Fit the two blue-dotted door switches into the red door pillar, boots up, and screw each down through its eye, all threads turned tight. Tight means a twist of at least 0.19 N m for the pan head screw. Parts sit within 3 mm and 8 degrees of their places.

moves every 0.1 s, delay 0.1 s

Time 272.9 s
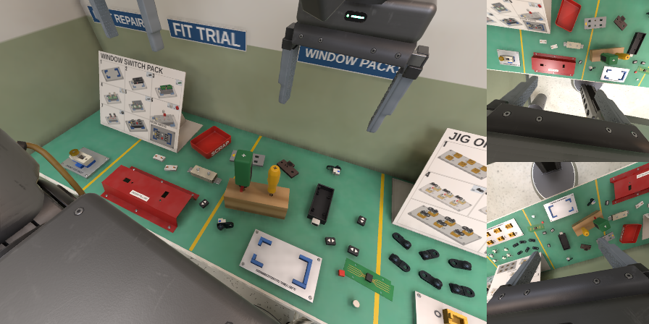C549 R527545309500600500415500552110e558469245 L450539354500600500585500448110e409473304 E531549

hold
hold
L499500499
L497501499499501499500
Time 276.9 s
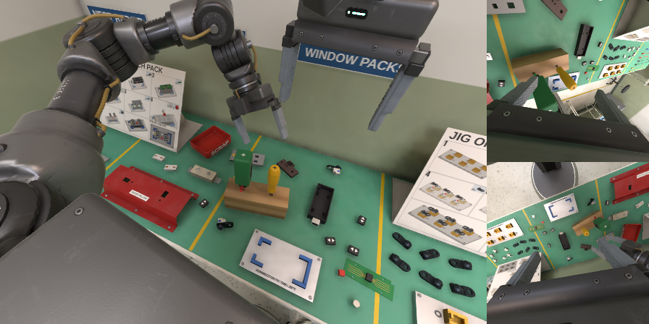C549 R527545309500600500415500552110e557469244 L514597351536584460576449459110e431545362 E531549

L509499513508491508500e516483500
L506499511506493506500e512485499
L504499507505495504500e508489499
L502499504503497502500e504493499
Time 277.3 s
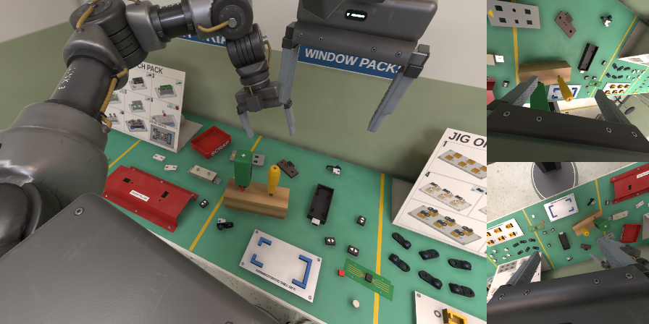C549 R527545309500600500415500552110e557469245 L518597356530592473586462465110e438538362 E531549

hold
hold
hold
B500500501
B499500507
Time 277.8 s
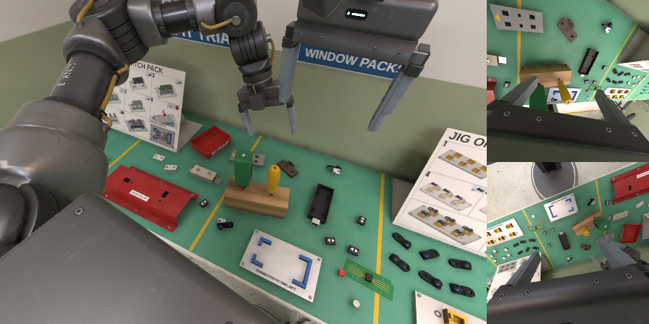C549 R527545309500600500415500552110e558469245 L519597358529593476587464467110e439536361 E531549

B496500517
B494500529
L497500499500499500500 B492500541
R497499499 B490500551
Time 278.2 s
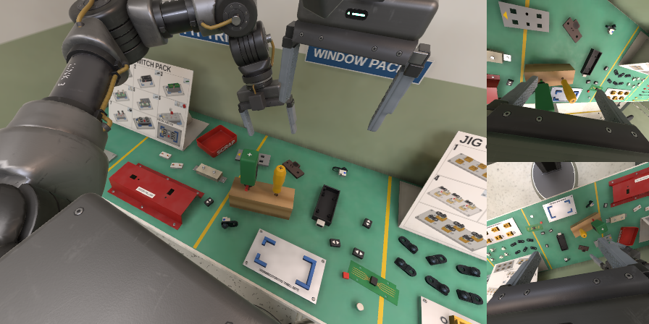C549 R527545309500600500415500552110e557469244 L519597357529593476587464467110e438536361 E531549

L498500500 B487499559
L499499500 B486499567
R499500499 B485499572
B484499577
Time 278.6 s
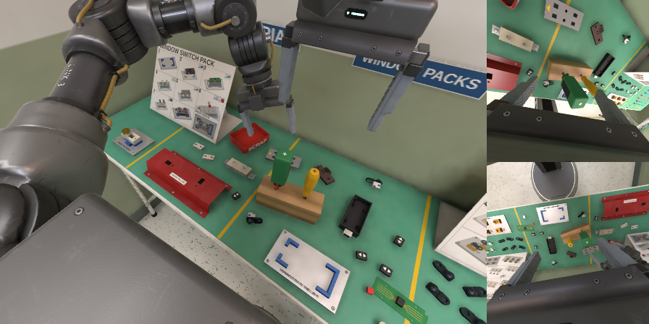C549 R527545309500600500415500552110e557469244 L518597358529593477588464467110e438536361 E531549

B484499579
B484499580
B483499579
B484499576
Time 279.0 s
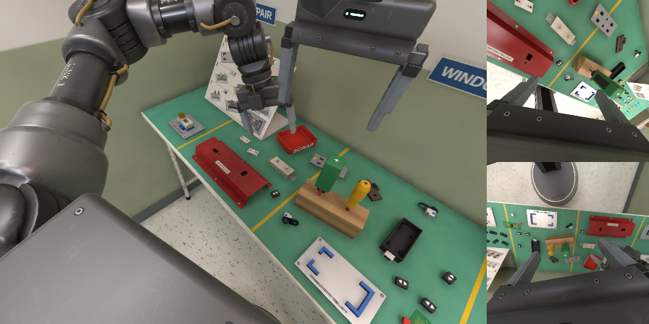C549 R527545310500600500415500552110e557469244 L518597358529593477587464467110e439536361 E531549

B485499571
B486499565
B488499556
B491499547
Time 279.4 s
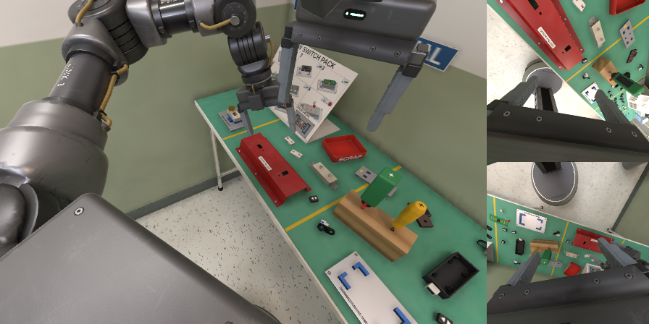C549 R527545310500600500415500552110e558469245 L519597358529593477587464467110e439536361 E531549

B493500537
R502500500 L502500500 B494500526
B496500515
R502500499 L503500499
